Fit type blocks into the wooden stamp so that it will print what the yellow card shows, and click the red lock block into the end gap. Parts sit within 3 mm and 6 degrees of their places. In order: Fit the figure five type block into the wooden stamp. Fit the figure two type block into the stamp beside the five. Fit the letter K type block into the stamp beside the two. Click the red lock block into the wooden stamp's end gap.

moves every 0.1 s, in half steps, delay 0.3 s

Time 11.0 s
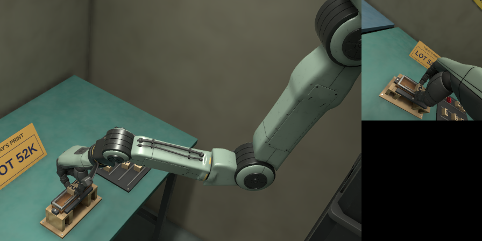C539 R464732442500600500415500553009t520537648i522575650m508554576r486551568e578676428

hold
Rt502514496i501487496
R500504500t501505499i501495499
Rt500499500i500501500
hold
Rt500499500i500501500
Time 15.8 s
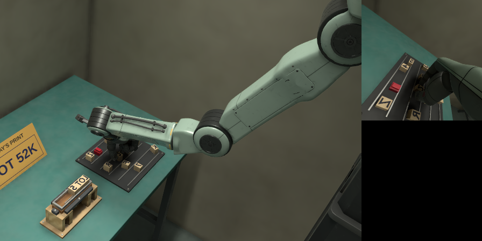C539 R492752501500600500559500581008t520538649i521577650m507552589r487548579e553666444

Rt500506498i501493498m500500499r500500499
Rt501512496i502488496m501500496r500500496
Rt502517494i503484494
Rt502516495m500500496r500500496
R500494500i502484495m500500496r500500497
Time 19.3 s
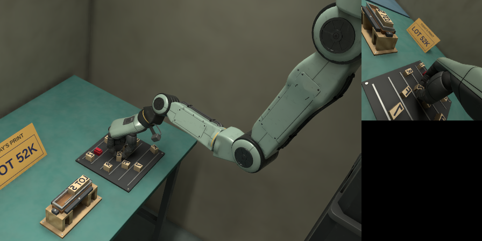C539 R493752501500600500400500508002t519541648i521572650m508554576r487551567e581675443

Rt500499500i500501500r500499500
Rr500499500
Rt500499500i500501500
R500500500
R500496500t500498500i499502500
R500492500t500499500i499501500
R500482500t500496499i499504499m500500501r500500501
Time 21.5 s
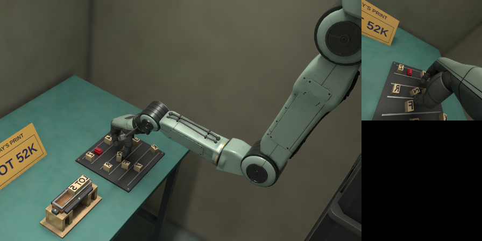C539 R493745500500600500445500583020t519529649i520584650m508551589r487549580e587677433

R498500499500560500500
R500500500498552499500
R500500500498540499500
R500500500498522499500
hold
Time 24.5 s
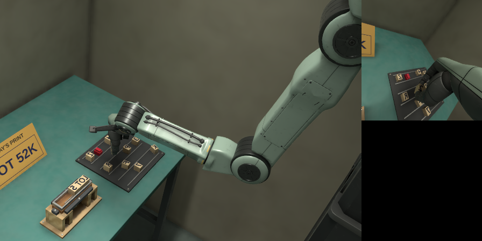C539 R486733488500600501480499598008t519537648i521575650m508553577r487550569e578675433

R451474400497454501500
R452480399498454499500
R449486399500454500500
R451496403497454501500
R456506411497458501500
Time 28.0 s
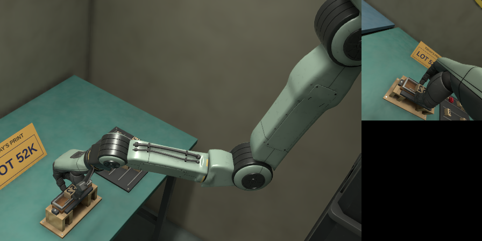C539 R462732439500600500416500554017t519531648i520581650m508553577r487550569e576675427

R568486586500508500500m500499504r500499505
R574510594500508500500t500501500m500500503r500499503
R576524595501510498500m500501502
R576528595501510498500r500500501
R576528595501508498500
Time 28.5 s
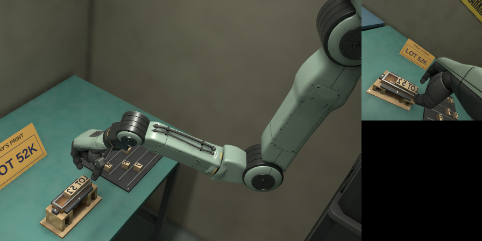C539 R474724454499600500419500559021t519528649i520585650m508552588r487549578e584677429

R576528595503508499500
R575528597502510501500
R576530595500510500500
R576530595501510498500
R576532595504510498500
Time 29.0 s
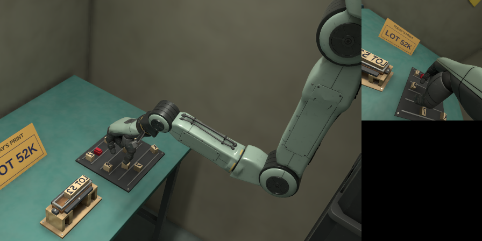C539 R495732481500600499424500565021t520528649i520585650m508553589r487548580e597677427

R573530593503510499500
R567526587503508499500
R551522567501506498500
R534516544501504498500
R516506523
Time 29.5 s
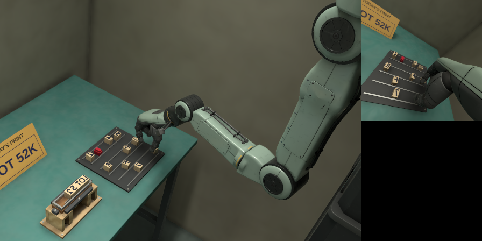C539 R516740507499600499430500572021t520528649i520585650m508553589r487548580e599677425

hold
R500500500
hold
hold
R498506499
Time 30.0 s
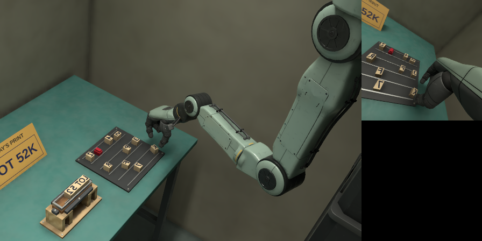C539 R523742515500600500432500573021t520528649i520585650m508553589r487548580e597677427

R498512499
R500520500
R500526500
R500530500
R500530500t500502500i500497500
R500524500t500506500i501494500
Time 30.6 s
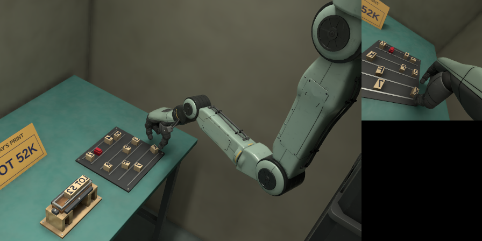C539 R522746515500600500432500573021t520528649i520585650m508553589r487548580e596677427

R500514500t500509500i501491500
Rt500511500i501489500
Rt500504500i500494500
R500500500t500500499i500498499
Rt500507497i501491497m500500498r500500498
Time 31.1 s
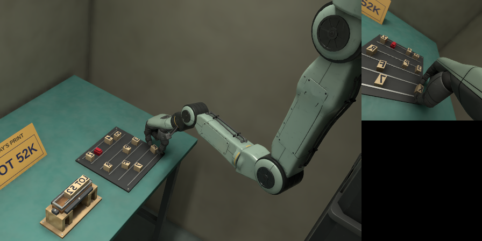C539 R522752515500600500432500573014t520533649i521580650m508553590r487548580e596677428

Rt501515495i502485495m500499496r500500496
Rt502520494i503482494
Rm500500496r500500496
Ri503482494m500500496r500500497
R500496500m500500496r500500497
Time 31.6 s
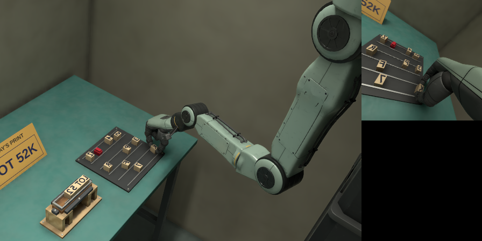C539 R522752515500600500432500573008t519536648i521575650m508552587r487549577e596677428

R500472500m500500496r500501497
R496446495
R480432472500498500500m500500496r500501497
R460430448500494500500
R443444427500492500500m500500497r500501497
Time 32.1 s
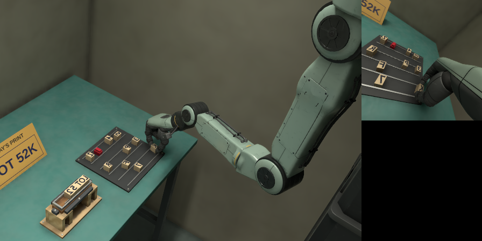C539 R522749515500600500432500573008t519537648i521575650m508552582r487549573e596677428

R432462414498490499500
R428474410498490499500m500501498r500501498
R428476410499490502500
R427476407499490502500
R427476407497490501500
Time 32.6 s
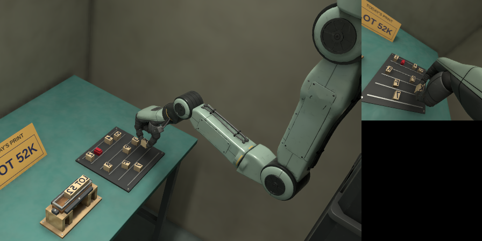C539 R511733500500600500428500569008t519537648i521575650m508553577r487550569e599677425

R427480407497490501500
R427482407497490501500
R427484407497490501500
R427488407499490502500
R427492407499490502500
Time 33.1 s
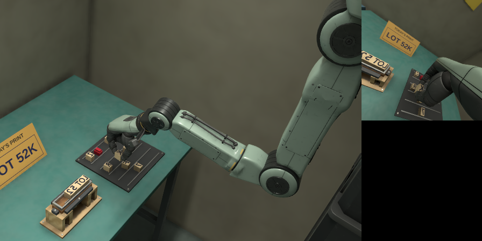C539 R491727475500600501422500563008t519537648i521575650m508553576r487551568e597677427

R429496408498492499500
R429502411498492499500
R435506417499492502500
R452508438499492502500
R469508460
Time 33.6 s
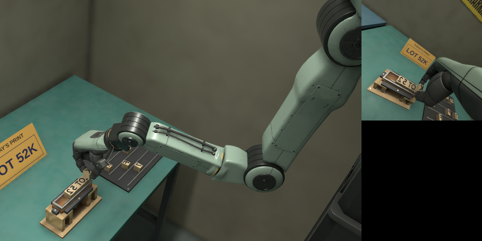C539 R471724449501600501417500556008t519537648i521575650m508553576r487551568e583676428

R485504483
R498502496
hold
hold
R500504500
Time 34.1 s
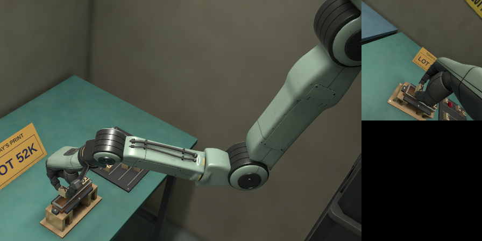C539 R459726434500600501415500552008t519537648i521575650m508553576r487551568e573674426

R499510502t504518495r500501500
R501516503
R502518501500502500500
R502520501
R500518500
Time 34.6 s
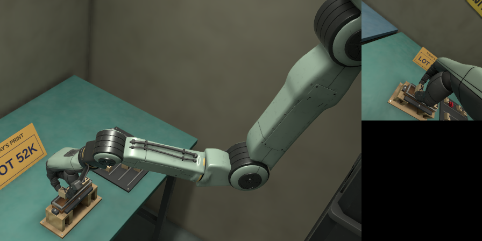C539 R459727434500600500414500552008t519537648i521575650m508553576r487551568e573675426

R501514503
R504512505
R504508508
R503502507
hold
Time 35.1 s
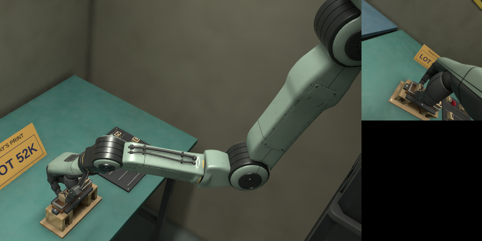C539 R459732434500600500415500553008t520537648i521575650m508553576r487552568e573675426

hold
R502502501t501514496i502487496
R500504500t500505499i500495499
R500504500t500499500i500501500
hold
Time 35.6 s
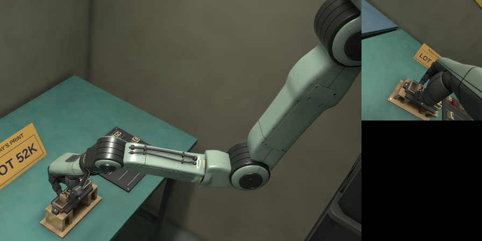C539 R460733435500600500415500552008t521537648i521575650m508553576r487552568e574675426

Ri500501500
Rt501500500i500501500
R500500500t500498500i499503500
R500494500t500493500i499508500m500500502r500499503
R500480500t499491500i498510500m500500505r500499506
R501466506t499495500i499506500m500498509r500499506
